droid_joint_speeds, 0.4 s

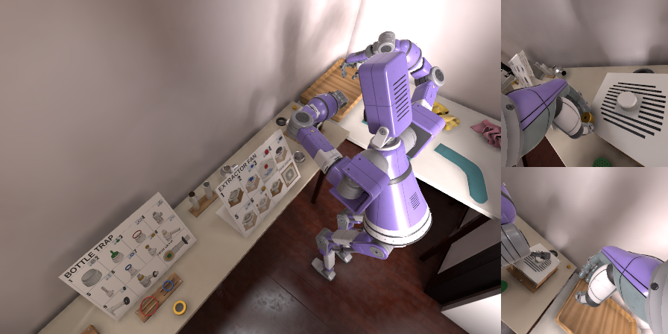R joints 118 77 -57 115 92 -88 22, 445 -301 1184, 0 0 -100, 96 30 0, 27, tips 15 26 124, 24 68 125, 6 67 125, -10 40 66. L joints 119 -5 -100 89 77 -113 152, 448 -62 971, 0 0 -100, -49 -87 0, 18, tips 16 -29 124, 24 -62 125, 6 -61 125, -10 -40 62. Torso joints 436. Base. Camera -111 815 2097, 43 -37 -82, -67 -74 -2

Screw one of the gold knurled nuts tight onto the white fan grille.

[-0.01, 0.00, 0.00, 0.00, 0.00, 0.01, 0.00, 0.72, 0.000, 0.000, 0.000, 0.000, 0.000, 0.000, 0.000, 0.000, 0.000, 0.000, 0.000, 0.000, 0.08, 0.47, -0.07, 0.82, -0.71, 0.68, -1.25, 0.97, 0.000, 0.000, 0.000, 0.000, 0.000, 0.000, 0.000, 0.000, 0.000, 0.000, -0.003, -0.008, 0.002, 0.000, 0.000, 0.000]
